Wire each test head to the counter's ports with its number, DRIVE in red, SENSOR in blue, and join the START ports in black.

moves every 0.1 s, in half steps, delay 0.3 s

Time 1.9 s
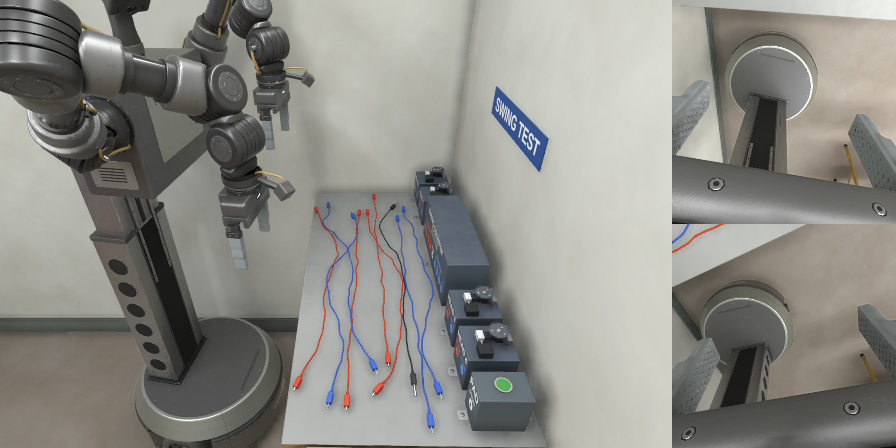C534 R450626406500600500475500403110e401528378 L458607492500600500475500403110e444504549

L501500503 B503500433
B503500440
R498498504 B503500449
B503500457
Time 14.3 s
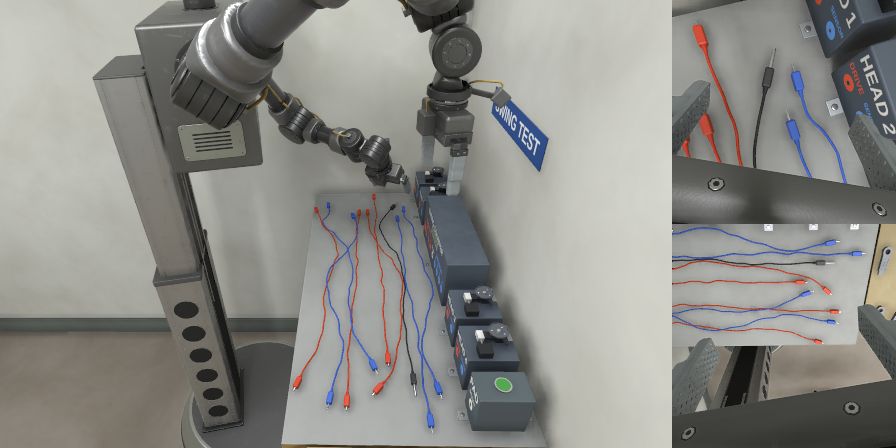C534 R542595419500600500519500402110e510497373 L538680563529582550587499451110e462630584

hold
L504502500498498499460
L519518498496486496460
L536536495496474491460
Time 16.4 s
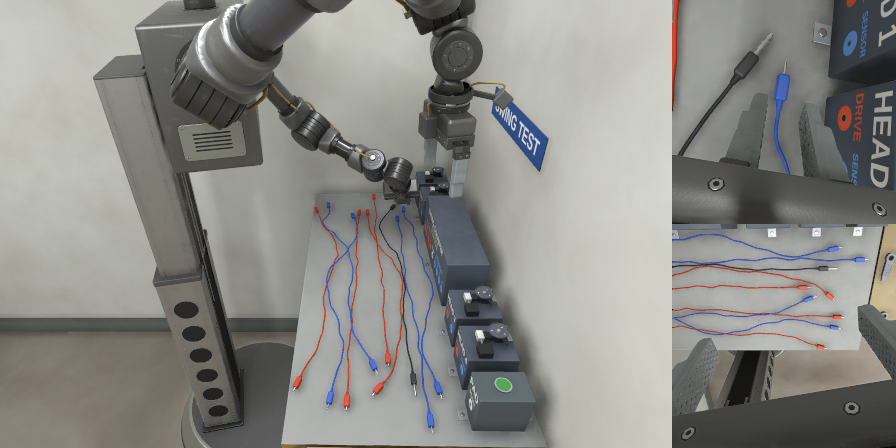C534 R544596418504600505519504402110e508499367 L550695563518581555598486488026e474629568

R547516468525504468500e454558417
R548516461525506463500e447570413 L500500500
R549516455524510461500e441580413
R550518449525514459500e434594416
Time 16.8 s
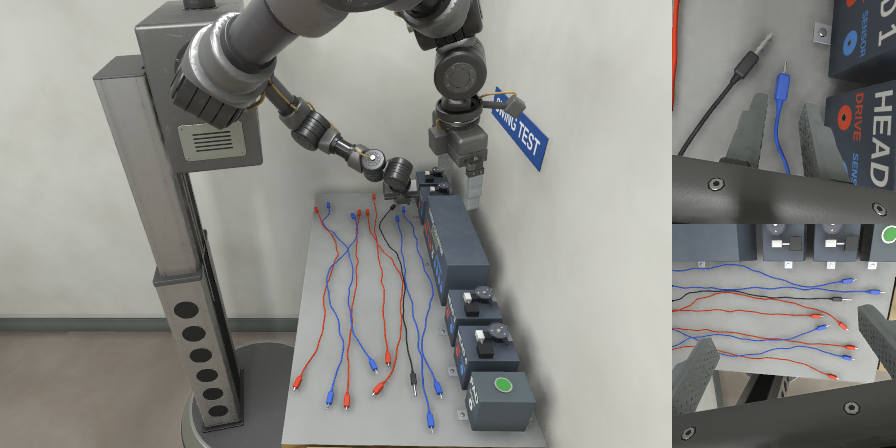C534 R552598413519596519520515403110e502508354 L550695563518581555598486488026e474629568

R548520444522518455500e428606420
R541522440520522456500e425618427
R534526436517528457500e422628437
R527532433514532462500e424630451
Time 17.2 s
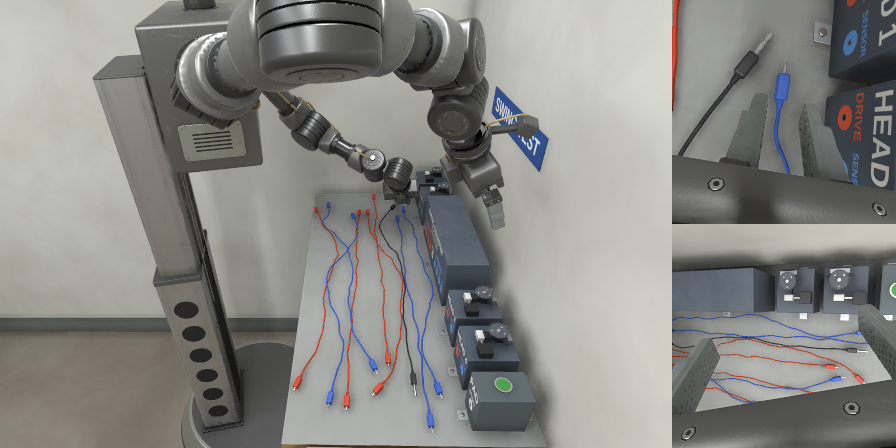C534 R562602405544584532519526405110e490525338 L550695563518581555598486488026e474629568

R518540433512536466500e424634464
R511546434510538471500e427636480
R499554439507540477500
R489558445506540483500e434632503
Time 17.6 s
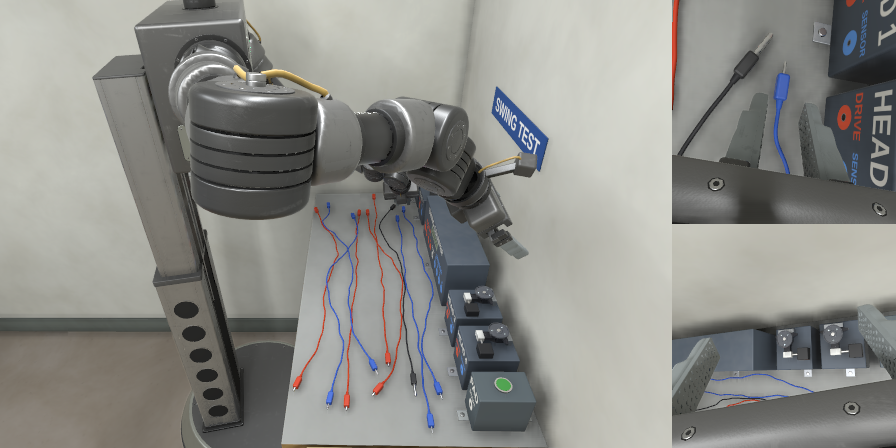C534 R568607392570565530509533406110e476549327 L550695563518581555598486488026e474629568

R481564453505540489500e437630514
R476564463505538494500e445620522
R471566472505536498500
R469562482504532502500
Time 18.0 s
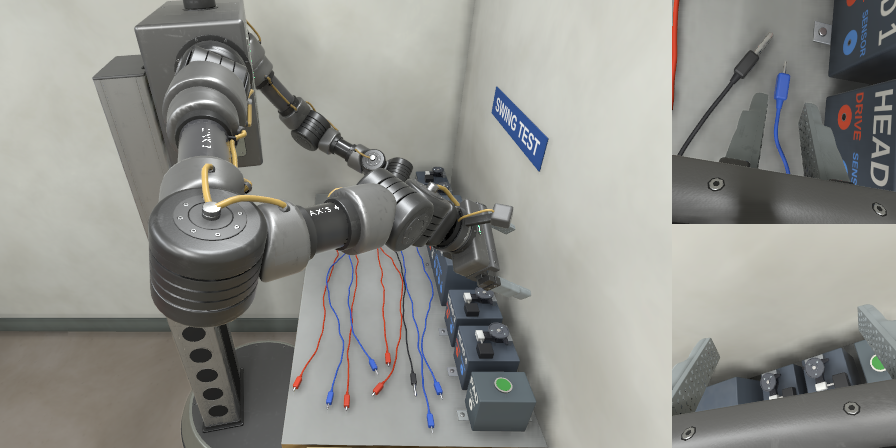C534 R568618381584553512490538408110e463574327 L550695563518581555598486488026e474629568

R470558489504526504500
R473550496504522506500
R476542499504516506500
R481530502503512504500
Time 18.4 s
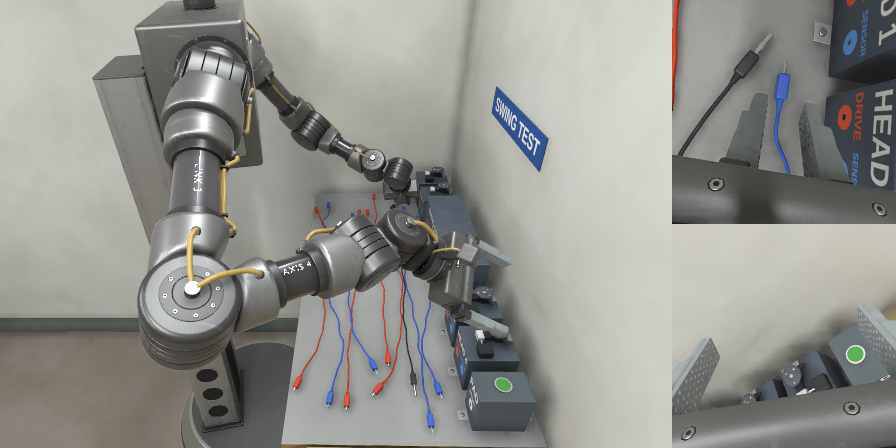C534 R563630376585553495470540414110e455592332 L550695563518581555598486488026e474629568

R486522502501508503500
hold
hold
hold
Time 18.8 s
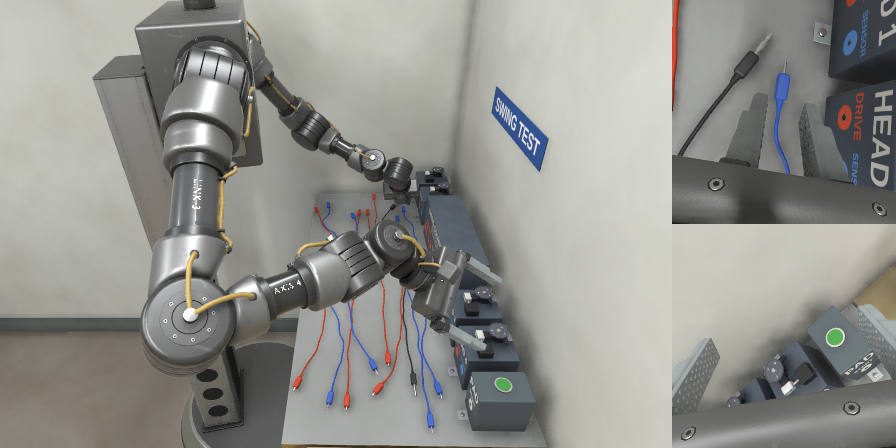C534 R559638375582556487459541418110e451601337 L550695563518581555598486488026e474629568

R500506500500500500460
R496532500500500500460
R488564501502500501460
R483594503500500500460
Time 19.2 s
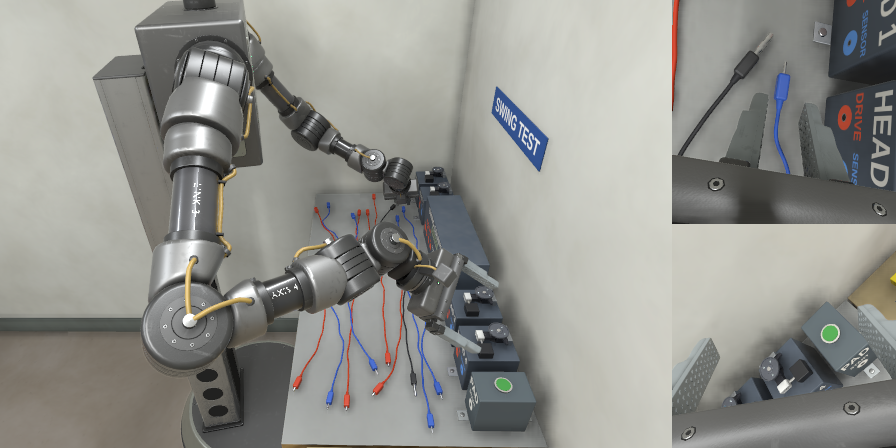C534 R558639375582556486458541419110e451601337 L550695563518581555598486488026e474629568

R481608502500500500460
R479616501500500500460
R479616501499502502465
R476618504500502504500e480546550
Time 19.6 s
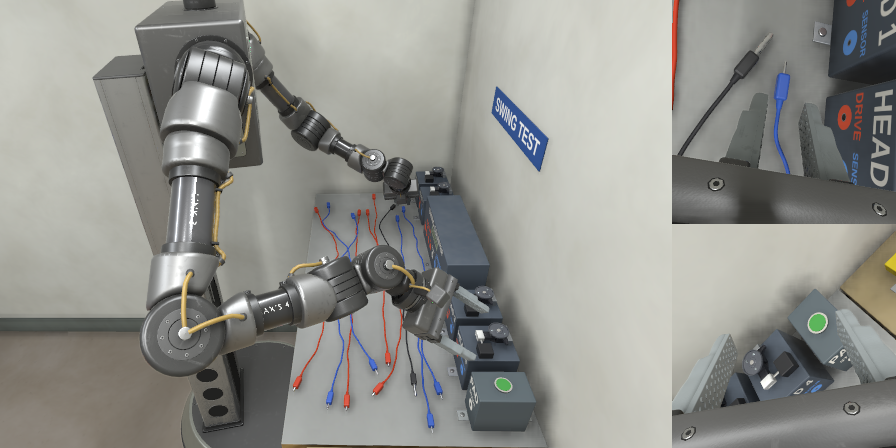C534 R556654376581556487458541419064e443614347 L550695563518581555598486488026e474629568

R471614508501504512500e491538545
R465598512501508521500e498528535
R462578519504514529500e505524530
R463546520505518534500e513518520
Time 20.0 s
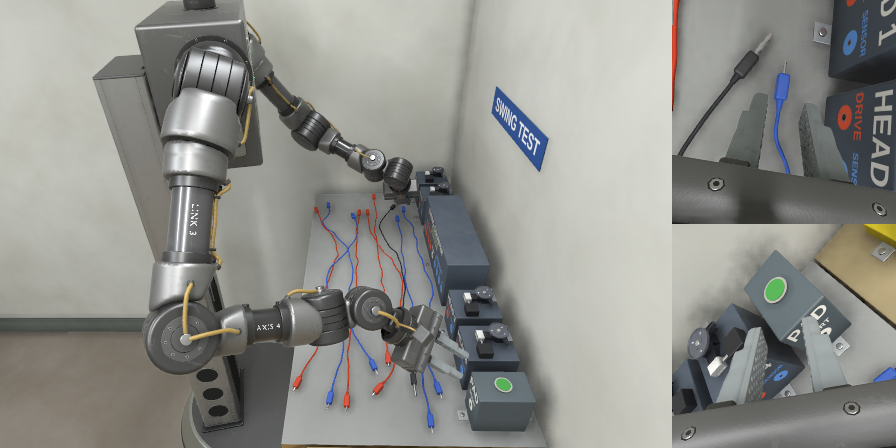C534 R551676376579559486456540419029e438623356 L550695563518581555598486488026e474629568

R467524522506520537500
R476504522507522535500
R479502523507524535500
R486500524506526532500
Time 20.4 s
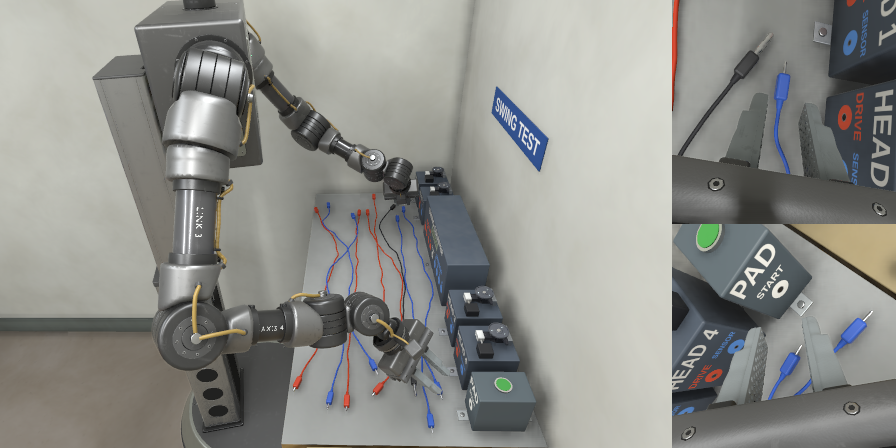C534 R544687379564574480441531426029e440628361 L550695563518581555598486488026e474629568

R492502525504528529500
R497502528503530526500
R503506530501534525500
R510516534496534522500
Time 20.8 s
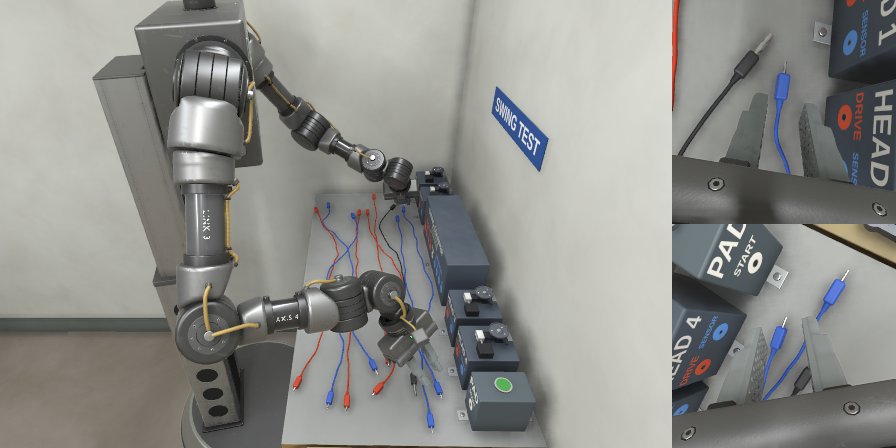C534 R541688384543586474424520438029e445635372 L550695563518581555598486488026e474629568

R516526535489534517500
R521536530481532511500
R520538528479526507500
R514526516485516504500
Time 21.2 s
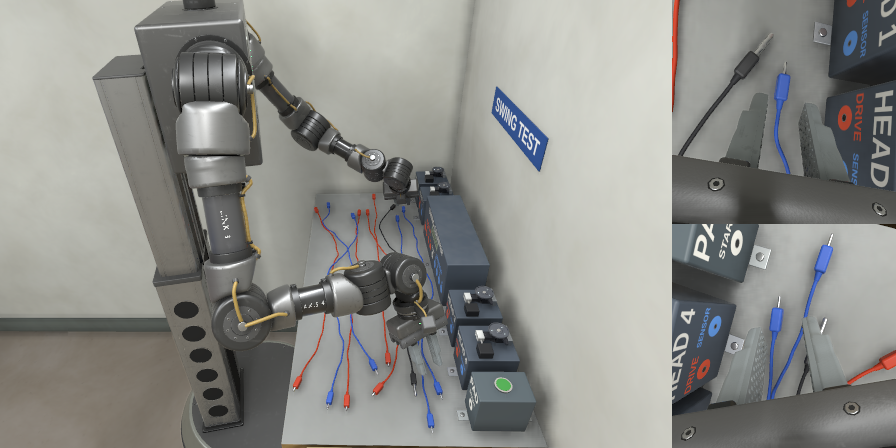C534 R543690390524590464410506456029e458638379 L550695563518581555598486488026e474629568

R505510507
hold
hold
hold
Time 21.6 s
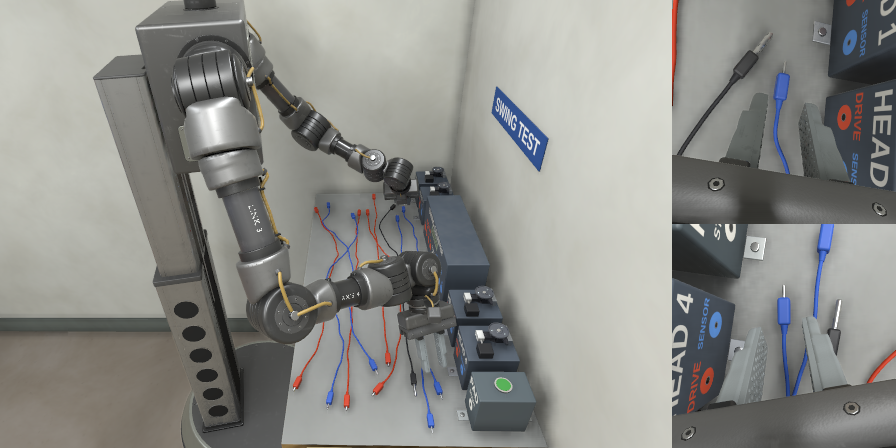C534 R546696394516587453405500468029e471635379 L551696563518581555598486488026e474629568

R504518491500500500500 L502518510500496500500
R506534483 L505534521500492500500
R506542479 L507540526500492500500
R505536480 L507534521
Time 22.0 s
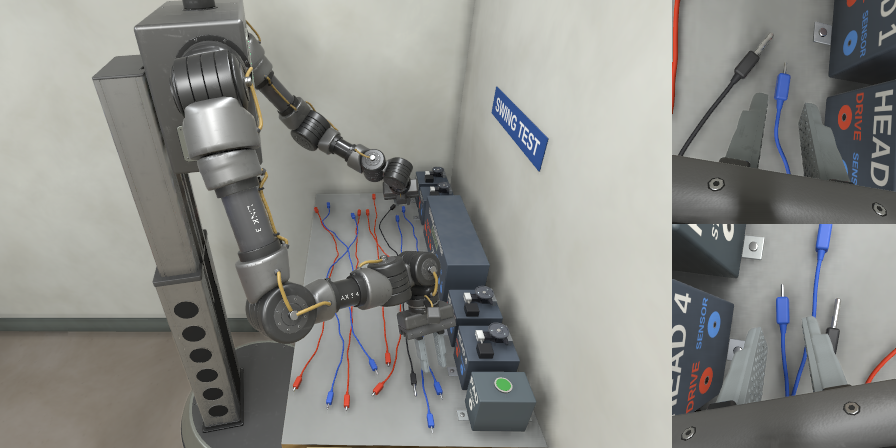C534 R546696393516587453405500468029e471635379 L550696563518581555598486488026e475629568

R505528485 L505526518
R504522488 L503520513
L503512508
hold
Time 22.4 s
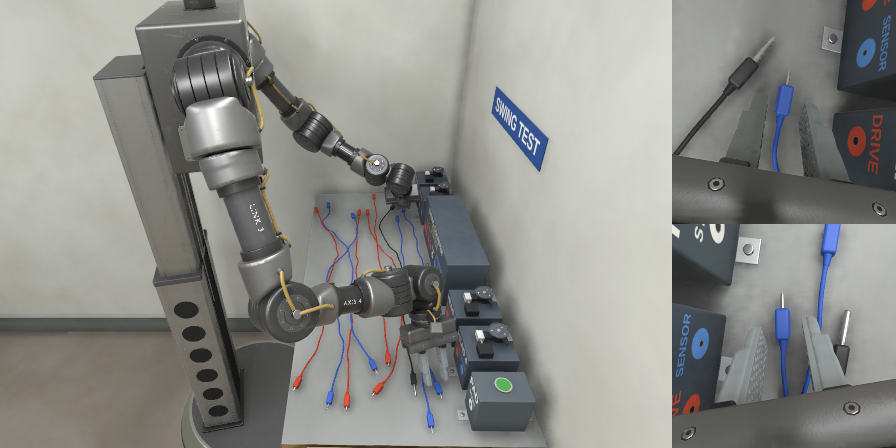C534 R547704389516587453405500468029e472635380 L552703568516581556599486492026e476629564

R500500500
R498500499500502500471 L500498500500500500474
hold
R500500500 L499500502
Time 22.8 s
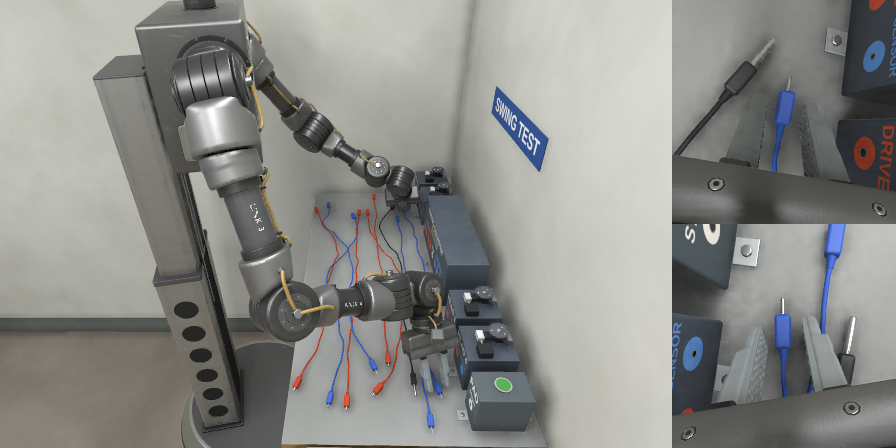C534 R547705389516587453405500468029e472635380 L552705569516581556599486492026e477629563

hold
hold
hold
R500478500500490500500 L500476500500512500500e487500536
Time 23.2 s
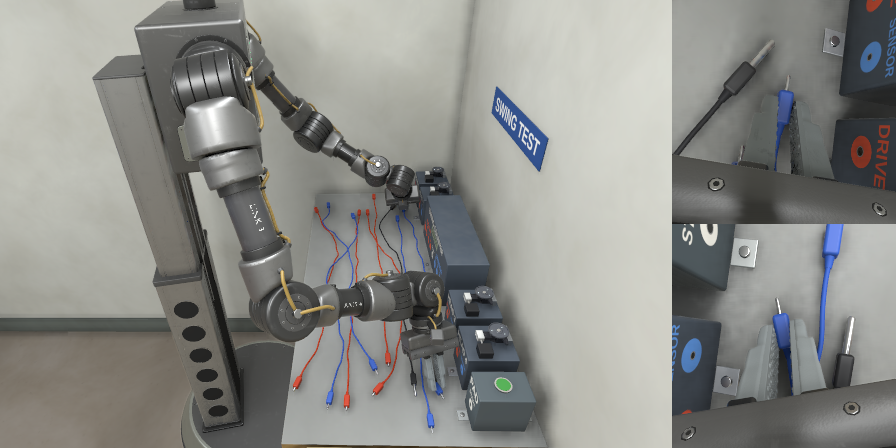C534 R547705389515587453405500469011e472635380 L552704569516581556599486492011e477629564

R500458500500482500500 L499452497501526498500e472500564
R497440505500474500500 L495438479499538497500e464500573
R492440512500470500500 L485444454499542497500
R488448521498466499500 L481454426499542497500
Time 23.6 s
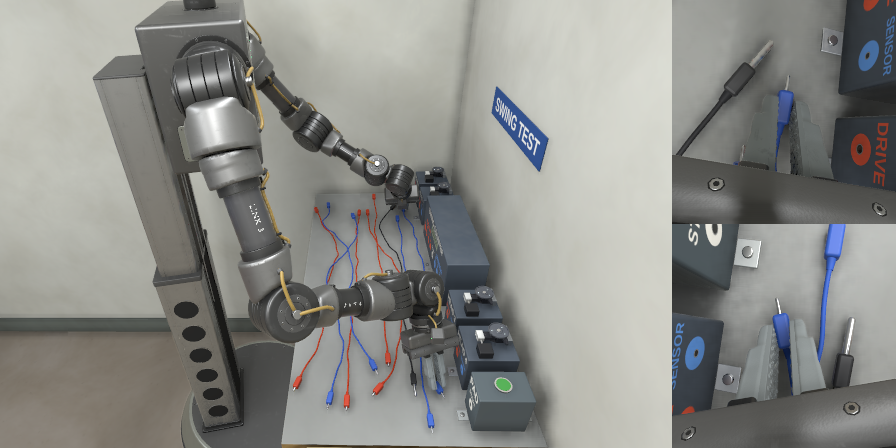C534 R547702389518587454407500463011e471635378 L552700569521581555598486485011e474629569

R484460528500466500500 L478464404499542497500
R482472536500466500500 L479476389498542499500
R483480539500466500500 L479482385498544499500
R485486539500464500500 L482486388498542499500
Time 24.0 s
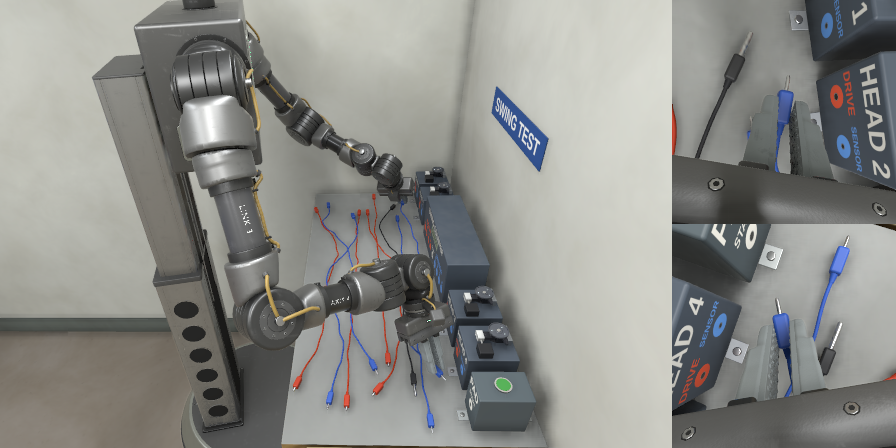C534 R545692392528587458417500445011e466633373 L549691557536581547590483459011e469629577

R490488538500464500500 L484490392498542499500
R493492537502466501500 L491492397498542499500
R497494534500466500500 L493496398498542499500
R497498532500466500500 L493498401496542498500
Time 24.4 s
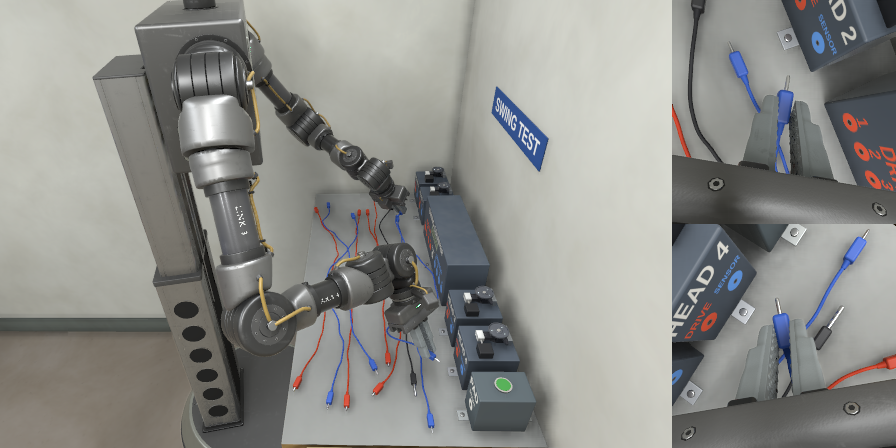C534 R542688400537587466432500427011e463632369 L546688535548581534574483435011e471629576

R497498532500466500500 L493500401496544498500e522494478
R499502533502466501500e506490487 L495500402496542498500
R498502535500466500500e512486484 L493502396498544499500
R498504535500466500500e519482480 L493504392498542499500
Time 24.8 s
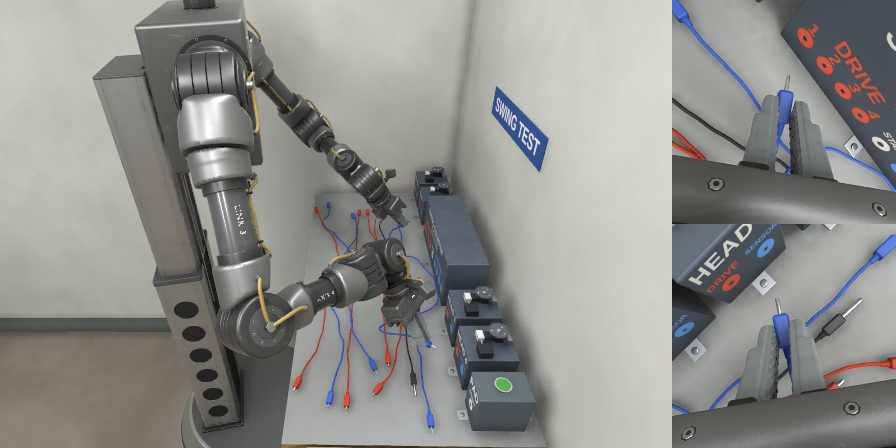C534 R542688406543587475450500413011e463630366 L544688516557580518553481418011e474628572

R497508538502466501500 L490506386497542501500
R496508540500466500500 L489506383496542500500
R494514544500464500500 L486510379496540500500
R497522546500466500500 L490514377498538499500e520494427
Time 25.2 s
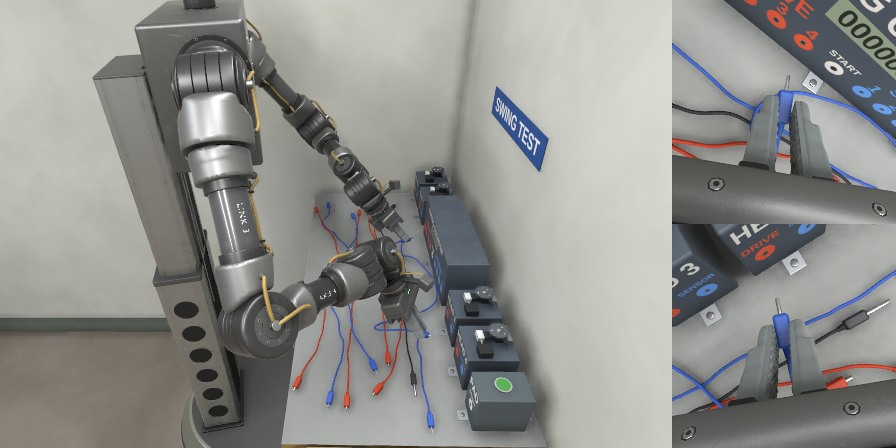C534 R541688413548587485470500404011e466627363 L543688495560580501528480406011e479627564

R505532545502468501500 L496522382498534499500e522492419
R521536530502478501500 L516530414498524499500e518488428
R533534514 L530536448497514501500e513490442
R528522503 L528526480
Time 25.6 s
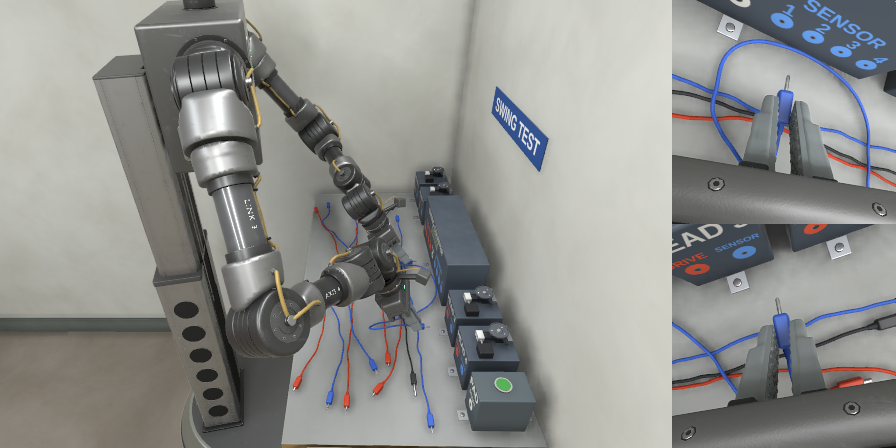C534 R540692421550587496492500400011e471625362 L542691472558580484504478402011e483626551

hold
hold
R497498501 L499498502500500500500
hold
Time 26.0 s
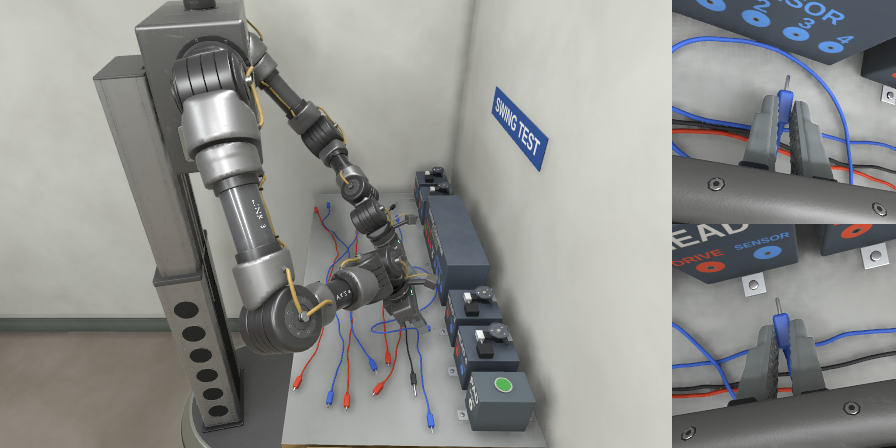C534 R545697423549587499497500400011e474626364 L546696465557580480498477403011e485625542

L502500501
R507500499 L508500502
R521500499498500499500 L520502501
R531500500 L530502499
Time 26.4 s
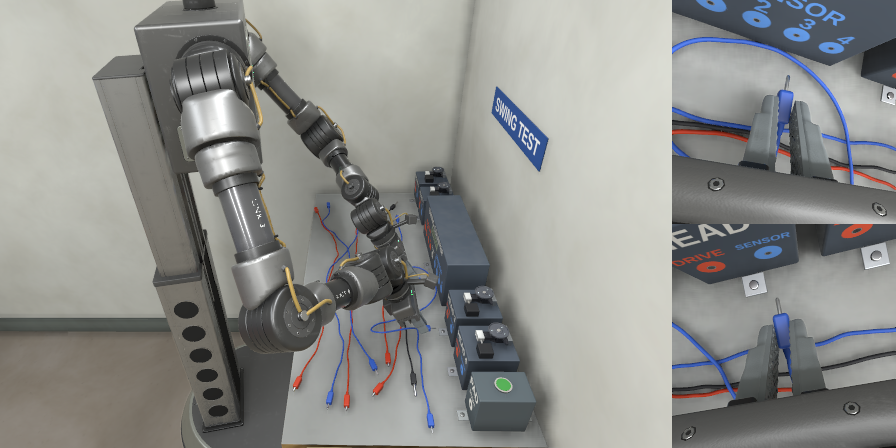C534 R545697423550587499497500400011e474626364 L546696465557580480498477403011e485625543

R537500498 L537500498
R532500498 L534500499
R525500499 L526500497
R518498500 L518500500
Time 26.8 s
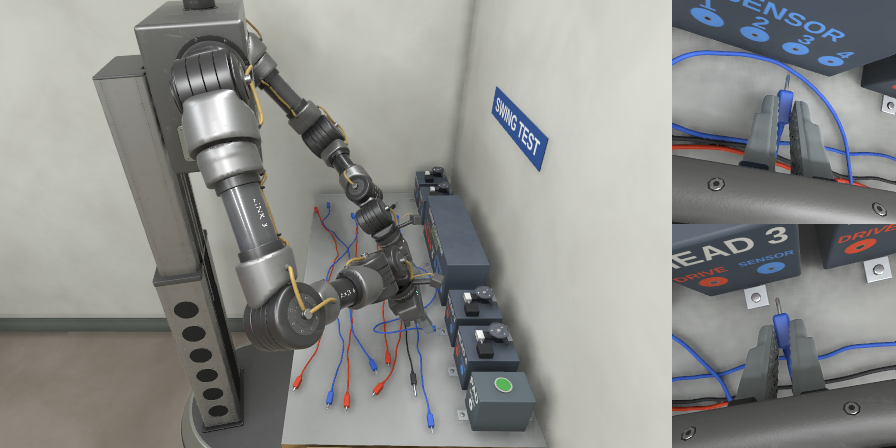C534 R550697423550587498497500400011e476627367 L551696466557580480498477403011e486623540

R513498500 L513498500
R512500499e511496501 L513498502
R513500500 L513500500
R512500499 L513502500
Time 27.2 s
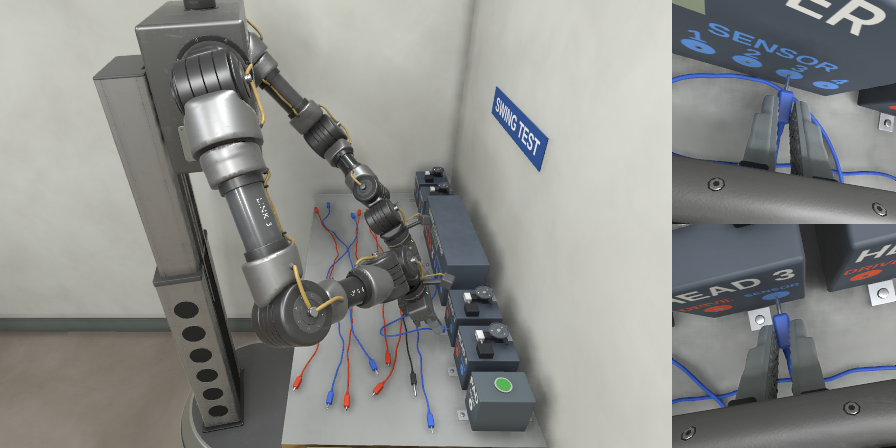C534 R554697423550587498497500400011e478627368 L555696465557580480498477403011e487622537

hold
hold
hold
hold
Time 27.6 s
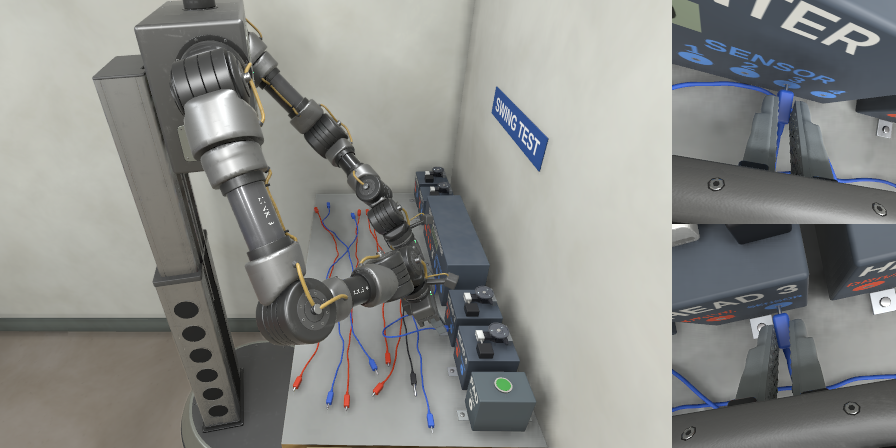C534 R556697423550587498497500400011e479627369 L557696465557580480498477403011e488621536

R509500500501500498500 L509500500501500498500
R518500500500500496500 L518500500
R522500500 L523500498500500496500
R525500499 L523500498
R522500500 L526500497
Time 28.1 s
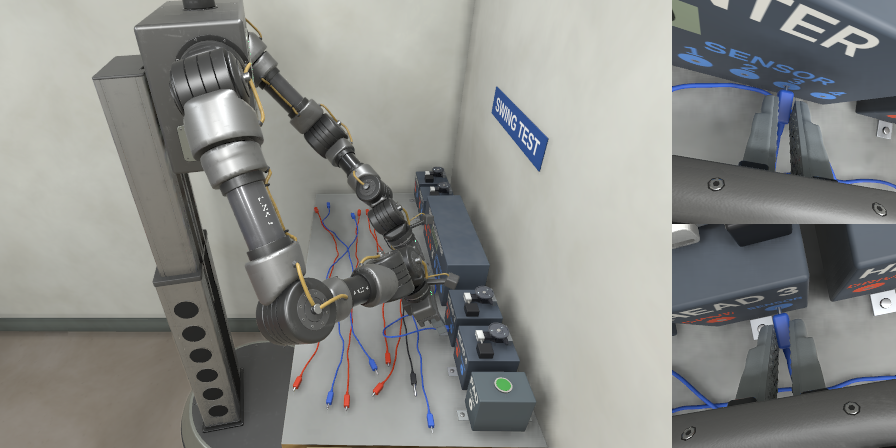C534 R556697423550586499498500400011e480627369 L558696465557580480497478403011e488621536

R527500500 L528500498
R528500498 L530500497
R530500499 L533500496
hold
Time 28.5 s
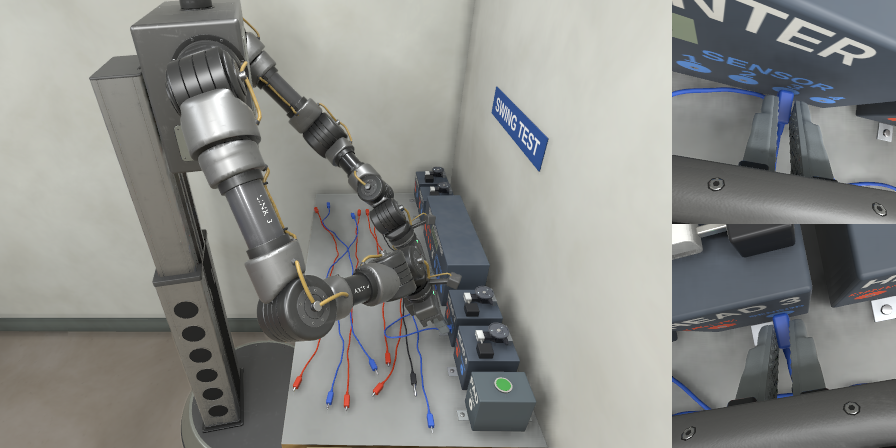C534 R557697423550587498498499400011e481627370 L558696465556580480497478402011e488620534

hold
hold
R521500499 L523500498
R512500499502500496500 L514500498497498496500
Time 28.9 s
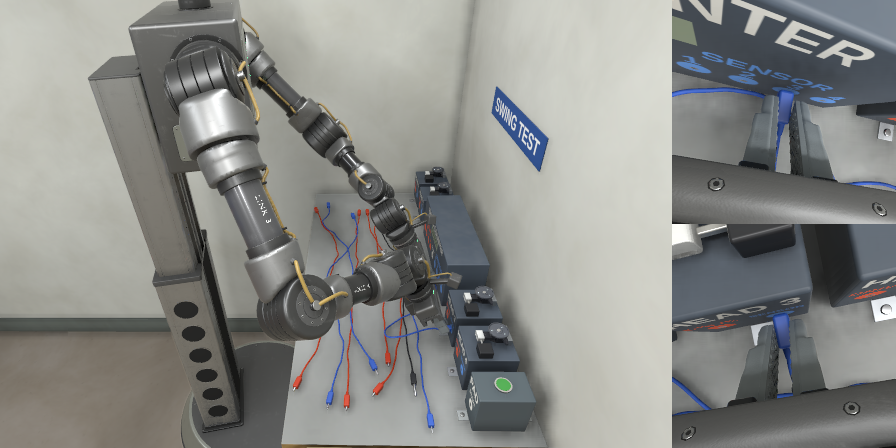C534 R557697423550587498497499400011e481627371 L558696465556580480496478402011e489620534

R504500500501500498500 L505500498
R497500501 L498500499498498499500
R496500500 L496500500
hold
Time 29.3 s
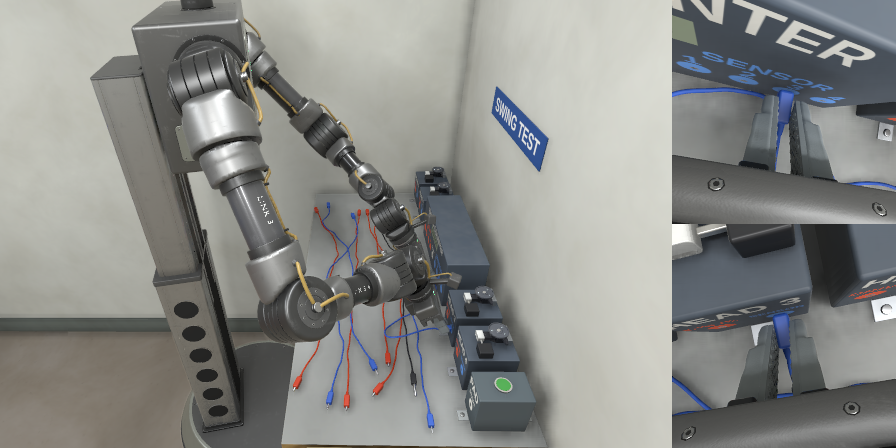C534 R557697423550587498497499400011e480627370 L558696465556580480497478403011e488621535

hold
hold
R497500501502500501511 L497500501500500500511
hold
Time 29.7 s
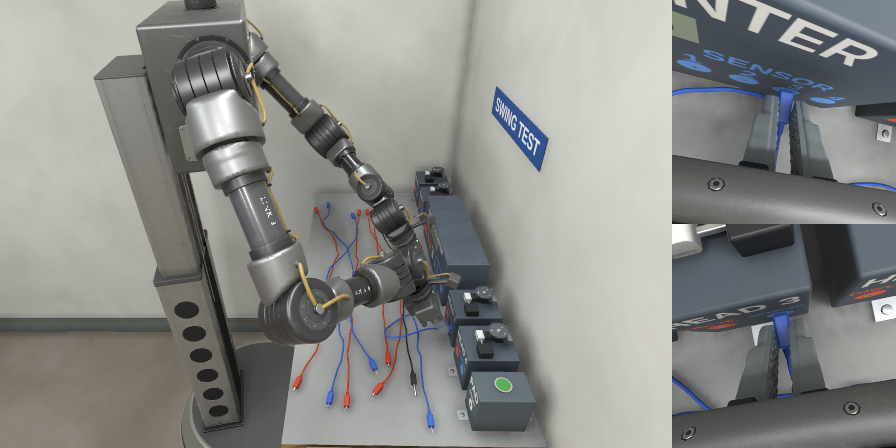C534 R557697423551586498497500400011e480627369 L558696465557580480497477403011e488621536

hold
hold
hold
hold
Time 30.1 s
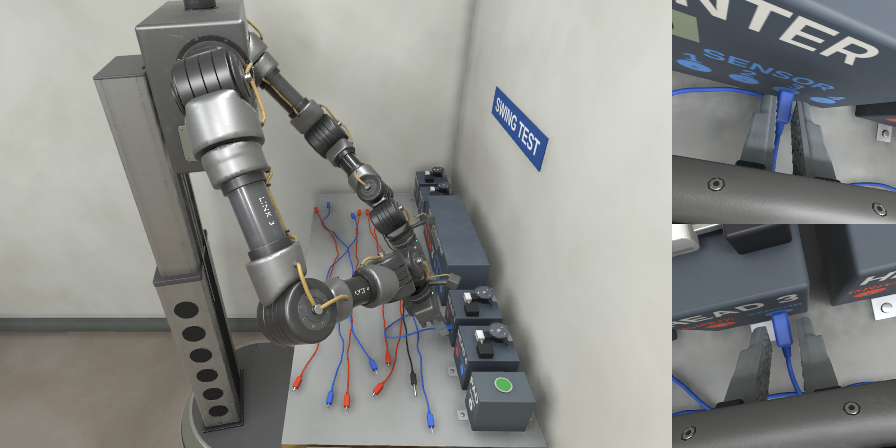C534 R557697422550586499497500400022e479627369 L558696465557580480497477403022e487622536

R490486502 L488486501e507496513
R472460502 L470460503502498501500e503502535
R458444495498508499500 L458446517502490501500e494510548
R454448484498522499500 L457454537504476502500e483518543
R460466473498534499504 L466472555505464503504
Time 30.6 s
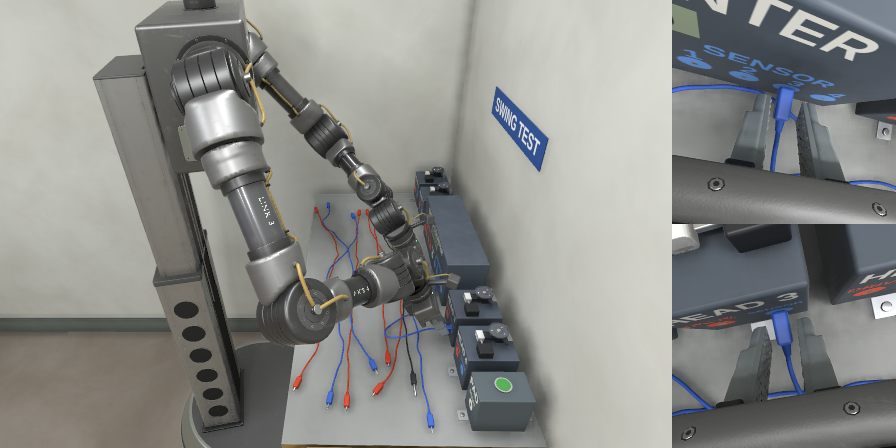C534 R556696423550587499497501400022e478626368 L556695465557580480497477403022e488621539

R470484470501540498500 L474488561505460503500
R478496467499542497500 L481498562505458503500
R482502469499542497500 L487502563505458503500
R483504467498540499500 L489504562504458504500
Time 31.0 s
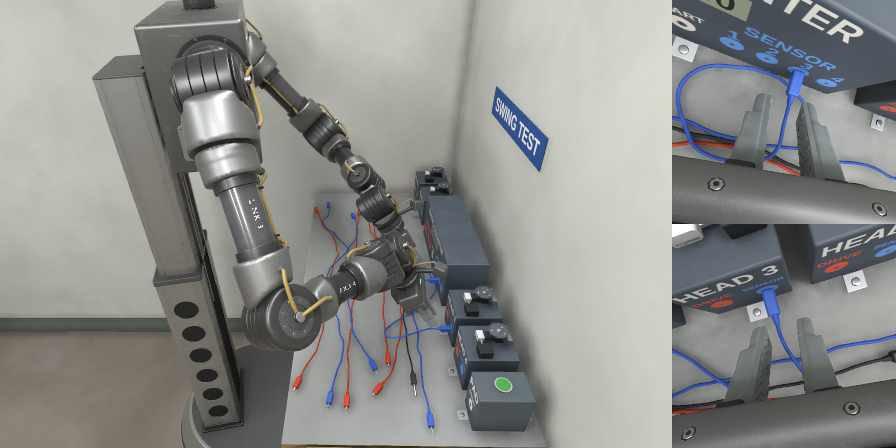C534 R547687419550586491482500402026e471628366 L549687472558581491514480403022e484625546

R486502466499540497500 L490504564504460504500
R487502467499540497500 L492504565504460504500
R490502466499540497500 L491504567506458505500
R491502464498540499500 L496502567506458505500
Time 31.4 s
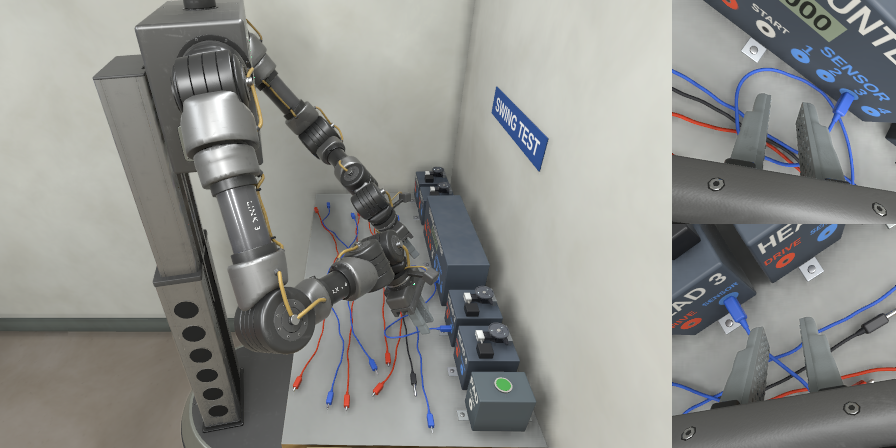C534 R544687413547586478457500410026e470628366 L546687484556582509540483410025e481628548

R492502462498540499500 L498500568504460504500
R494500463498540499500 L498500571504460504500
R495500464498542499500 L500500572502458505500
R496500462496540498500 L502500572502458505500
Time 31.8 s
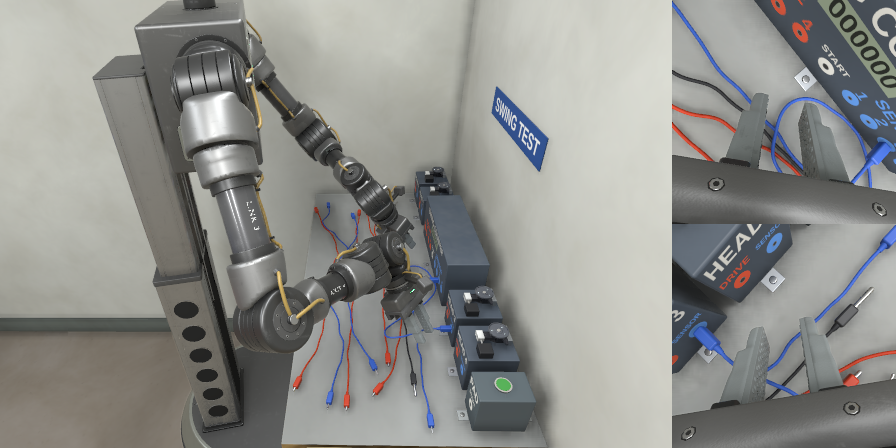C534 R542688406540585465434500424026e470629367 L545688497548584526563488423026e479629549

R499500462496540498500 L504502573502460505500
R498502459496540498500 L502504577504460506500
R498504459498540499500 L501506579501460507500
R497508456498540499500 L501510583501458507500
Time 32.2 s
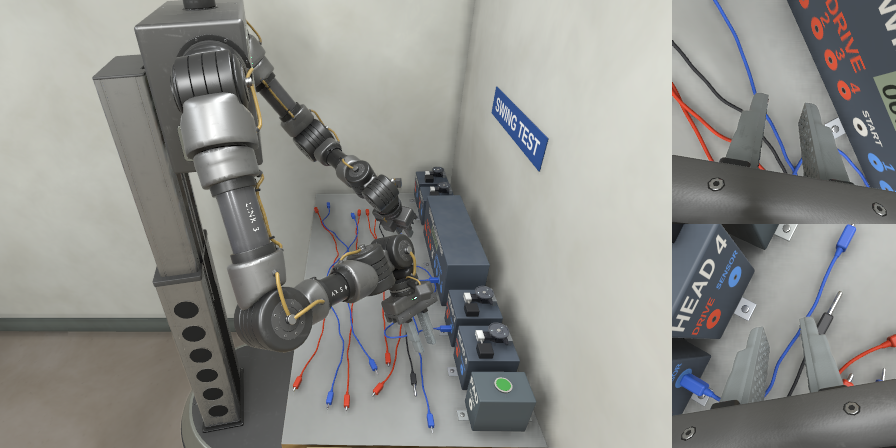C534 R541688399530584455417500445026e470631370 L545688510536585539582491443026e477630550

R497512456498540499500 L501514588501458507500
R497516452498542499500 L503520593502460505500
R495522446496540498500 L504526600500460504500
R494528444496540500500 L502528595500464504500
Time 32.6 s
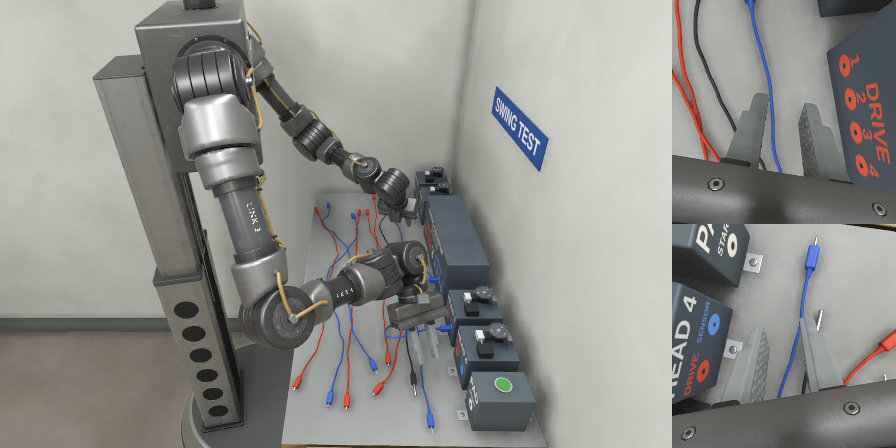C534 R541689391518583447405500469026e471632373 L545689526521586547594496467026e477630552

R494532445497538501500 L501524583498470504500
R496526458500528500500 L501516556499480502500
R498514477500514500500 L501508530
R499502493498504499500
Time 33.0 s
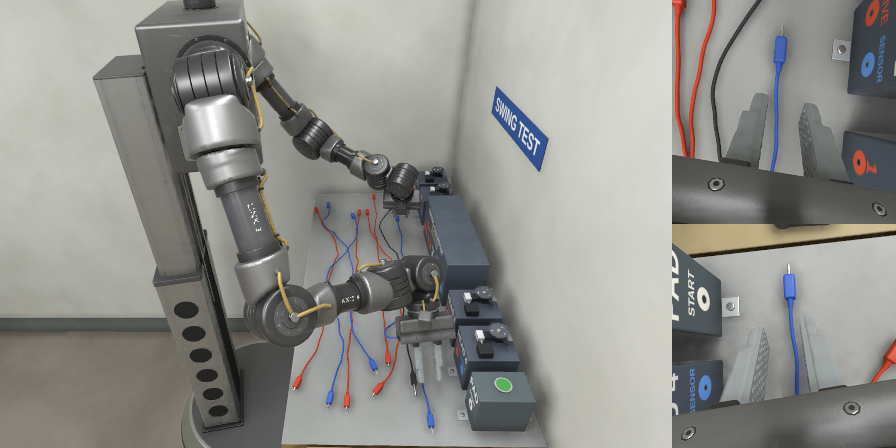C534 R540694381503582443400500495026e472633376 L545694544505586550600499492026e477630555

L500500500500500500500
hold
hold
R500518491 L500516509
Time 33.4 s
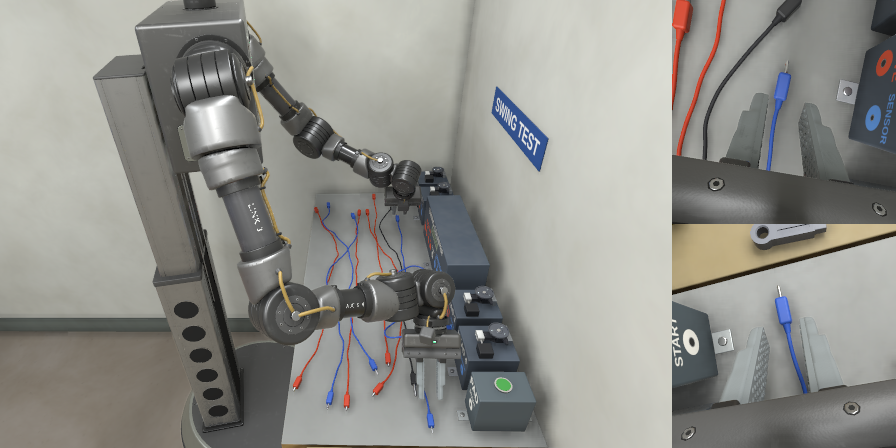C534 R540696376497582443400500505026e473634377 L545696549501587550600500498026e477630555

R499534479 L500534518
R497540474 L498542521
R498534477 L499536520
R498526481 L501528516
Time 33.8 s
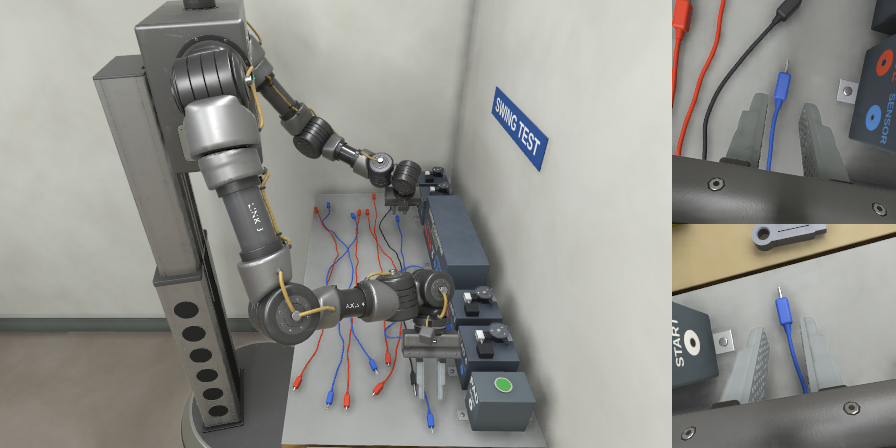C534 R540698375497582442400500505026e473634377 L545697550501587550600500498026e477630555

R498520486 L500522513
R499512493 L501512507
hold
L500500500
